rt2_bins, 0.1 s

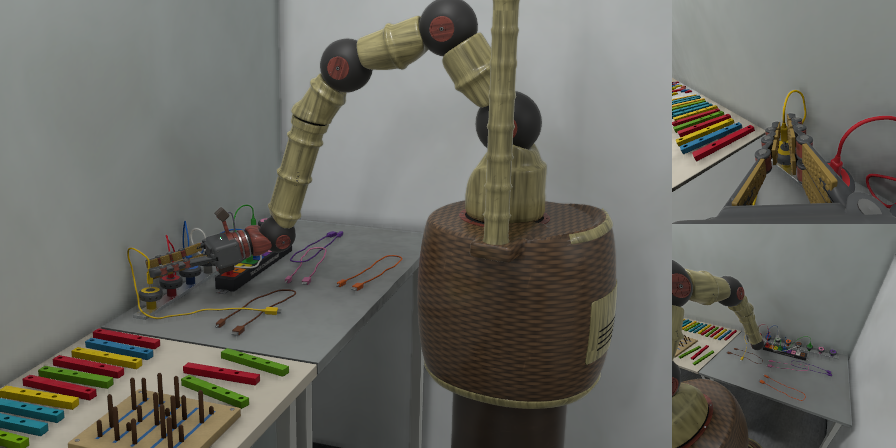R 693 324 95, 59 79 -18, 80 -60 0, 11. Base. Camera -620 1695 734, 51 -81 -28, -85 -53 0

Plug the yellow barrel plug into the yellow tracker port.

0 129 127 128 128 128 128 255 128 128 128
